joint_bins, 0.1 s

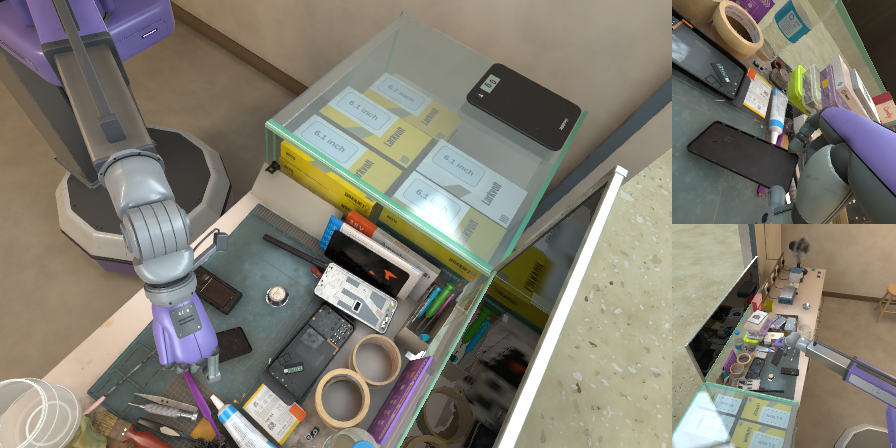R joints 24 90 201 -12 -53 -3, 766 -344 831, -9 -22 -97, 93 -36 0, 20, tips 16 20 106, 16 76 105, 7 33 73, -8 29 67, -16 31 59. Torso joints 529. Camera 955 -372 1498, -20 47 -86, 80 59 13

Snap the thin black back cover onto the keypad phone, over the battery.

124 129 129 116 127 127 14 128 128 128 128 128 128 128 128 128 128 128 128 128 128 128 128
